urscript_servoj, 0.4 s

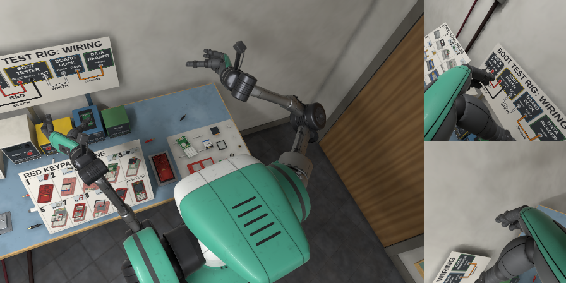R joints 88 58 -45 126 -127 96 -28, 497 -187 585, 79 55 -28, 45 -82 -34, 96, tips 15 -12 123, 21 106 124, 4 106 125, -13 107 122, -28 104 102. L joints 26 -9 5 133 -11 -76 73, 543 240 459, 86 -44 -27, -47 -88 -4, 96, tips 15 12 123, 21 -106 124, 4 -106 125, -13 -107 122, -28 -104 102. Torso joints 342. Base. Camera -112 223 1326, 38 -34 -86, -51 -85 11
servoj([1.5391, 1.0062, -0.7875, 2.2047, -2.2242, 1.6719, -0.4892]) # right
rq_move(0) # right
set_thumb([0.015, -0.012, 0.123]) # right
set_index([0.021, 0.106, 0.124]) # right
set_middle([0.004, 0.106, 0.125]) # right
set_ring([-0.013, 0.107, 0.122]) # right
set_little([-0.028, 0.104, 0.102]) # right
servoj([0.4566, -0.1500, 0.0952, 2.3241, -0.1913, -1.3285, 1.2770]) # left
rq_move(0) # left
set_thumb([0.015, 0.012, 0.123]) # left
set_index([0.021, -0.106, 0.124]) # left
set_middle([0.004, -0.106, 0.125]) # left
set_ring([-0.013, -0.107, 0.122]) # left
set_little([-0.028, -0.104, 0.102]) # left
set_torso([0.342])
set_base([0.000, 0.000, 0.0000])

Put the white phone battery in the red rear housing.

servoj([1.5392, 1.0132, -0.7818, 2.2123, -2.2184, 1.6734, -0.4874]) # right
servoj([0.4548, -0.1513, 0.0914, 2.3328, -0.1946, -1.3332, 1.2772]) # left
set_base([0.043, 0.015, 0.0549])
